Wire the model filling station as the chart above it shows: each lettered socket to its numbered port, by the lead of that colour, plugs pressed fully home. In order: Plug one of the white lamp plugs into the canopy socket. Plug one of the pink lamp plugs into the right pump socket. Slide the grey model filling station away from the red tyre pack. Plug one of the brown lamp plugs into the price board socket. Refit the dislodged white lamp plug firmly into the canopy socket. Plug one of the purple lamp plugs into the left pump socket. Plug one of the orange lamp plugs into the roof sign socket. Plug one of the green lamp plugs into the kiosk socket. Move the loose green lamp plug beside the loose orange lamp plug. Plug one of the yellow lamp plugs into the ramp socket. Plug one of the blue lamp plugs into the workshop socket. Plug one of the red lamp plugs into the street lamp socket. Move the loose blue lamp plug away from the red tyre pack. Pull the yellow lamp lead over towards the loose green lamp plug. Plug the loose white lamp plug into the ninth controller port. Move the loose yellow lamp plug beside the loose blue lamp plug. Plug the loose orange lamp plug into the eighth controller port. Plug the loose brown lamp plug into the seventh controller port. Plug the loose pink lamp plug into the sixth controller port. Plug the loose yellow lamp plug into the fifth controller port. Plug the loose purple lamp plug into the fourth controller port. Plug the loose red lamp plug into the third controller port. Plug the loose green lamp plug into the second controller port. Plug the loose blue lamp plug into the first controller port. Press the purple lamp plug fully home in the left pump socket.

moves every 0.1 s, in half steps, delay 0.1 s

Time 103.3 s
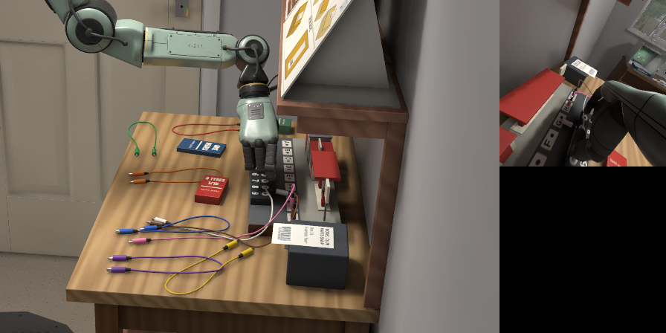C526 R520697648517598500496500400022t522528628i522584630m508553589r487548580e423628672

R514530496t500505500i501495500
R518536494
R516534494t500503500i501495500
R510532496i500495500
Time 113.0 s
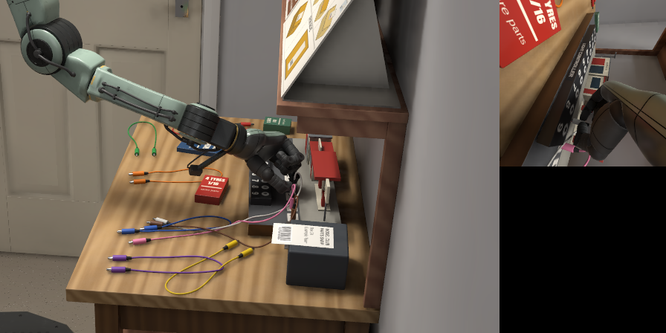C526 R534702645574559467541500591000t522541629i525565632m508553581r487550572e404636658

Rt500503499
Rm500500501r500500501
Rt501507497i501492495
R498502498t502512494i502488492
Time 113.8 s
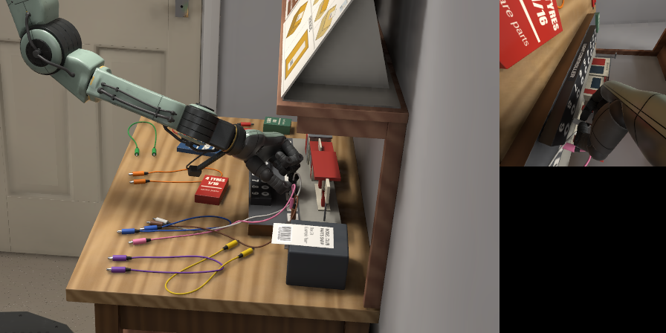C526 R533703644574559467541500591000t522542629i526565632m508553579r487551570e404636658

R498506498t503518491i500482488
R498506498t504520490i502480486
Rt506522488i504478484
hold
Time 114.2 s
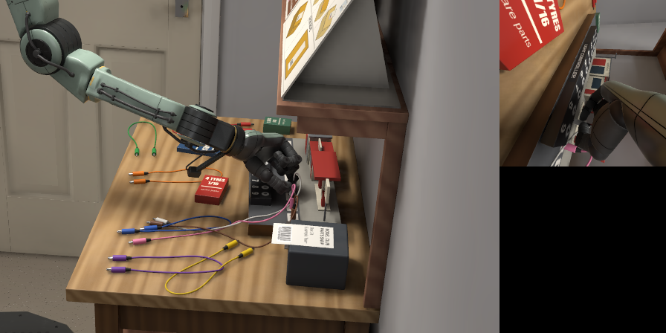C526 R533703644574559467541500591000t520542629i525565632m508554576r487552568e404636658

hold
hold
R500504500
R500506500
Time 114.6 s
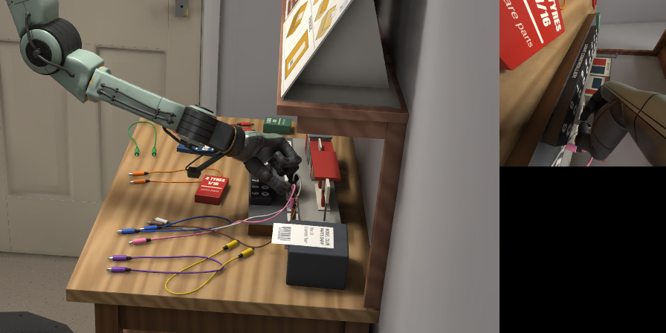C526 R533703644574559467541500591000t520542629i525565632m508554576r487552567e404636658

R498510500
R498514500
R496518500
R496520500
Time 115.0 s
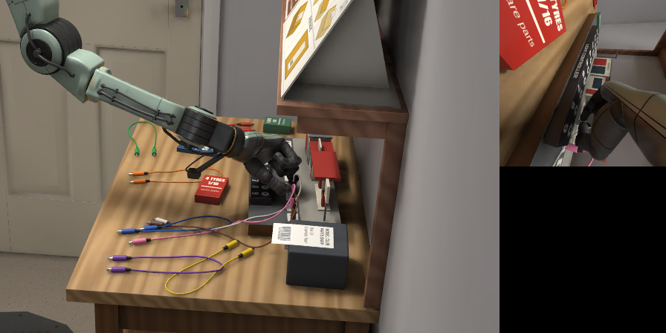C526 R533704644574558466541500591000t520542629i525565632m508554576r487552567e405635658

R494520500
R496516500
hold
hold
R498506500t503511495i502488493
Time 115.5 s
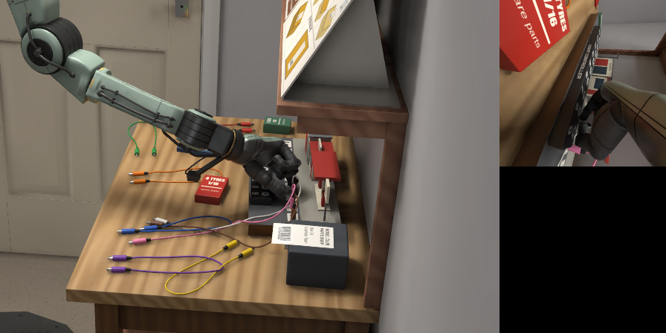C526 R533705644574558466541500591000t520543629i525565632m508554576r487552567e405635658

R500502500t501500500i500499500
R502500500500500500500t500499500i500501500
R500500500t500499500
R496494502t500498500i500502500
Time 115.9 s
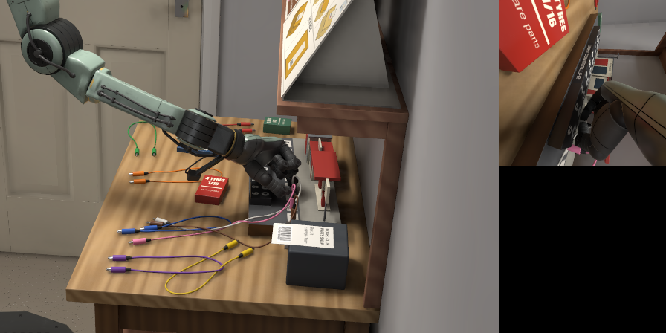C526 R533705644574559466541500591000t520542629i524566633m508554576r487552567e405636658

R492488504
R486482506t500495500i499505500m500500501r500499501
R482476508t501493500i499509498m500499506r500498506
R478472510t502491501i499511498m500500507
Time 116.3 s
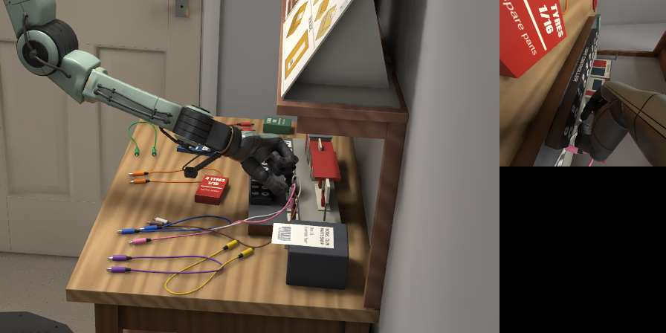C526 R530702645574558466541500591004t520538629i524570633m508554577r487551568e400637660

R472470509t502490501i499511498m500500507r500499507
R458474489502502506500t501491500i499509500m500500507r500499506
R441478463506504514500t500495499i499506500m500499506r500499505
R427482441510506522500t500499499r500499503
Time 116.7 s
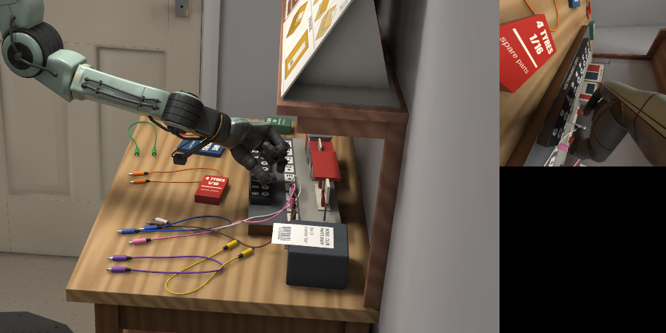C526 R524697646573560466542500591020t522528630i523582630m508553585r487549576e393639661

R421488425513508530500t500502500r500500502
R418494417513510534500t500502500m500500501
R420498415513510534500t500501500
R422502413513510534500
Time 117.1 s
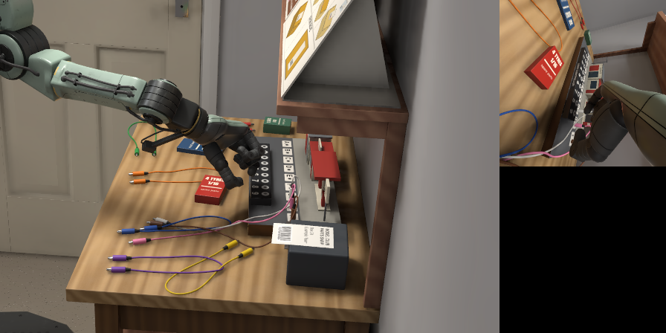C526 R506695631557576469546501589022t522528629i522585631m508553589r487548579e387640660

R422504411515510536500
R422506411515508536500
R424506409515508536500
R424510409515508536500
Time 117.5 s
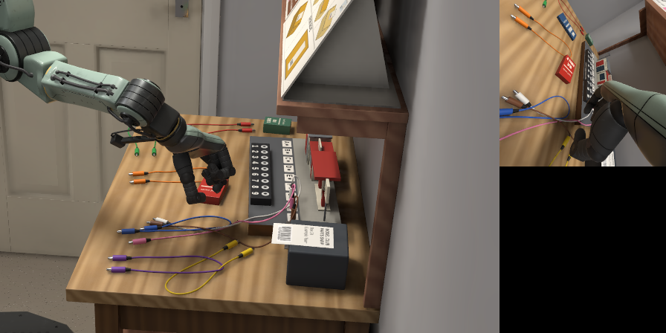C526 R488696612535590475551504586021t522528629i522585631m508553590r487549580e390639653

R424512411515508534500
R424516411517508534500
R426518413517508534500
R433520421515506532500
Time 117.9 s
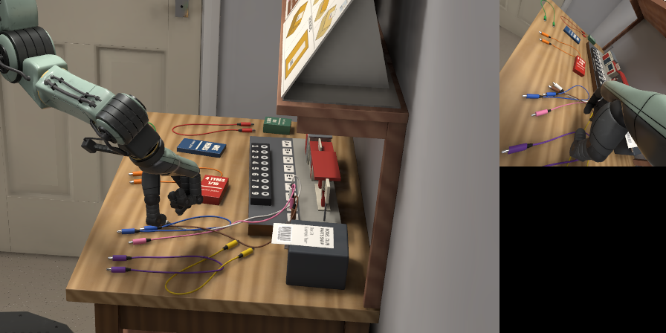C526 R470699593510598485554507584021t522528629i522585631m508553590r487549580e396634639

R441520431513506528500
R453518449508504520500
R465516465504502512500
R482510482
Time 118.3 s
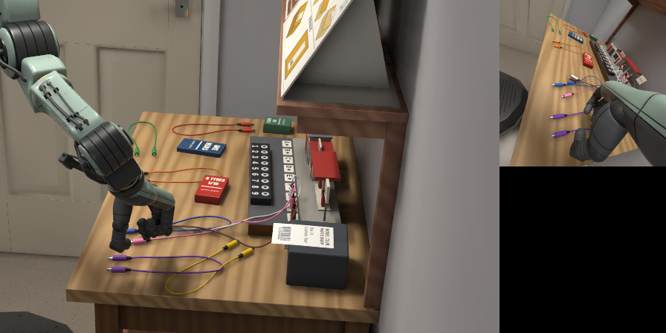C526 R455704578490599495556510582022t522528629i522585631m508553590r487549580e402625621

R494504494
R498502498
hold
hold
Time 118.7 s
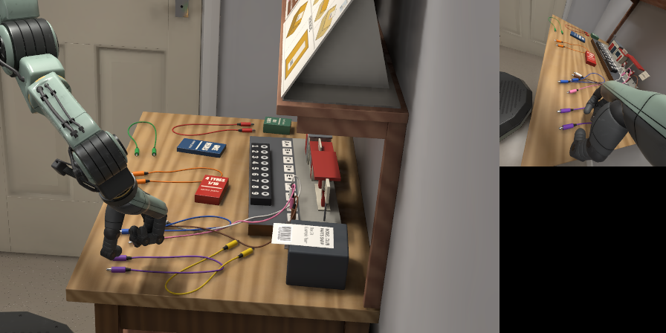C526 R453705576489599495556510582022t522528629i522585631m508553590r487549580e402625621

R496516502t500501500i500498500
R492532504t500505500i501495500
R490536504i501495500
R490536504i501495500
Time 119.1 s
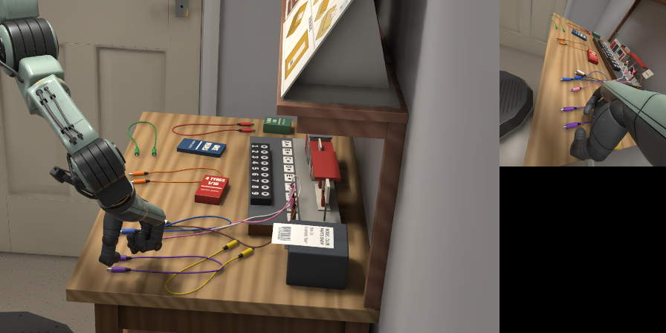C526 R452711577488599495556510582016t522532629i523581631m508553590r487549580e402624620

R492534502i500495500
R496528500t500501500i500495500
R500516500t500502500i500495500
Rt500503500i501495500
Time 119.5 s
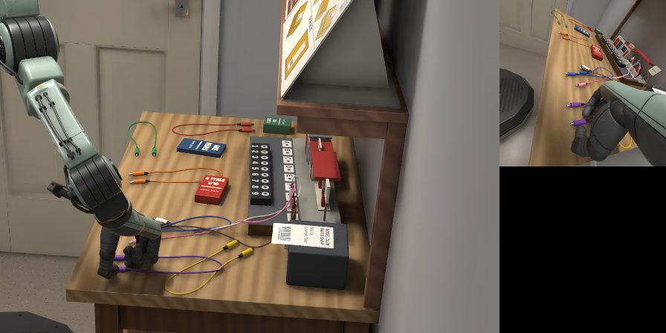C526 R451717577488599496556510582011t522533629i523576631m508553590r487549580e403623618

Rt500504500i501495500
R500500502500500502500t500504500i501495500
Rt500504500i500495500
Ri500495500
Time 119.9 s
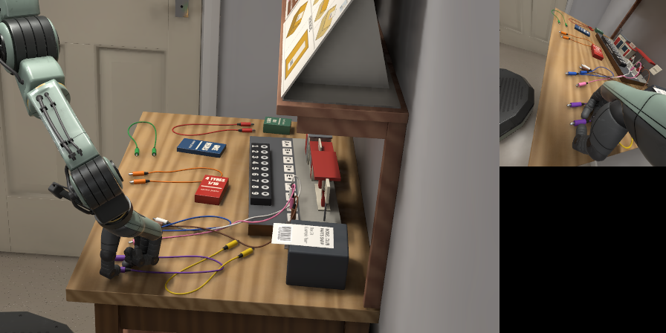C526 R451717577488599495556511582003t522538629i525569631m508553590r487549580e403622618

Rt500503500i500495500
Rt500504500i501495500
Rt500501499i500499499
Rt501503497i501497497m500500497r500500497
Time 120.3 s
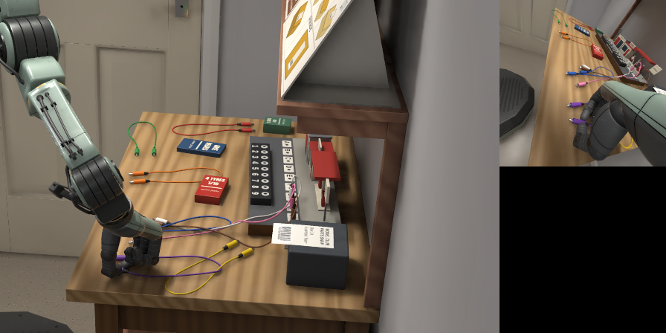C526 R451717577488599495556511582000t522540630i525565632m508553589r487549580e403623618

Rm500500496r500500496
Rt500504498i501496498
Rm500500496r500500497
Rm500500496r500500497
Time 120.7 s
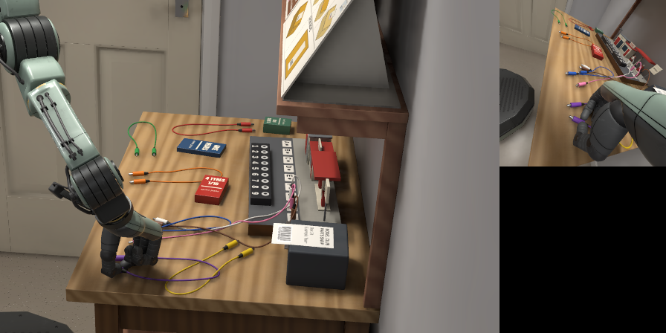C526 R451717577488599495556511582000t523541628i525565631m508553585r487549575e403623618

Rm500500496r500500497
R500498500t500504499i500495498m500500496r500500497
R500492500t501507498i501493497m500500496r500501497
R502484502i501493496r500501497
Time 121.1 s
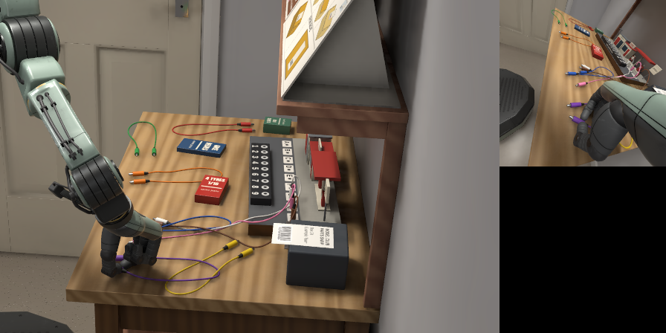C526 R451717577488599495556511582000t523541628i525565631m508553580r487549572e403623618

R510470508498500498500t501508497i502492495m500501497r500501497
R520458518498500496500r500501498
R531454531496500492500t500508497m500501498r500501498
R539450539494498488500
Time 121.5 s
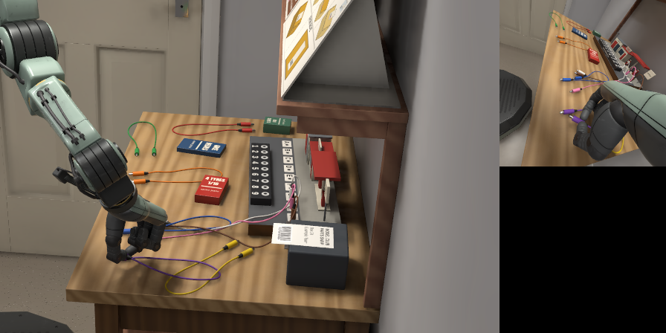C526 R454709579490599494557511582000t523542629i526565631m508554577r487550569e401626623

R549448547492498484500
R563446561490498480500
R571448571490496476500
R577452577488496474500
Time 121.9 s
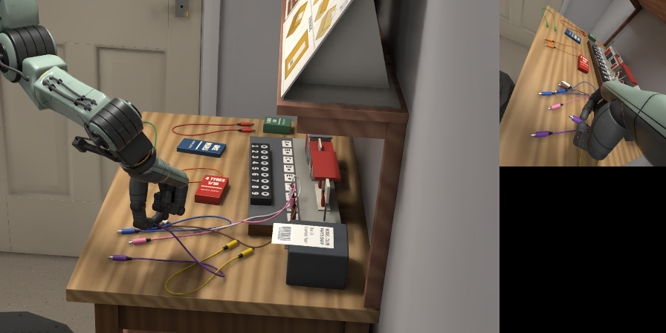C526 R469696593506599485556509582000t523542629i526565631m508554576r487551568e397634639

R581456581487498472500
R584462582487496472500
R586470582485496472500
R586476582485496470500
